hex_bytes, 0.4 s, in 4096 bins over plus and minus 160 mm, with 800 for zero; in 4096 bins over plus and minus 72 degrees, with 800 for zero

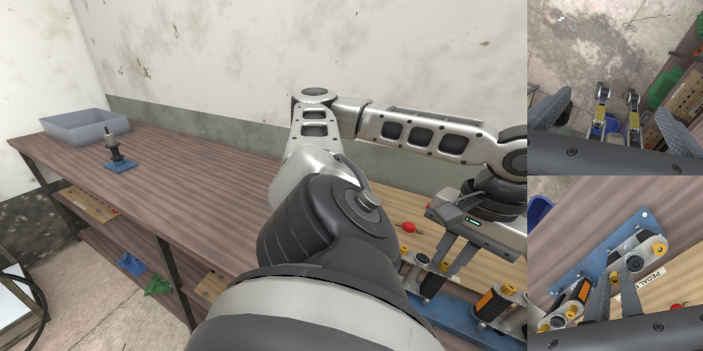R 323 323 238, 0 100 0, -53 0 85, 14. L -426 100 -84, 0 100 0, 27 0 96, 110. Base. Head -74 32. Camera 457, 0 52 85, 100 0 0

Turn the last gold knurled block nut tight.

8008017F4801803B5EBD8800800800800800800000800800800800800
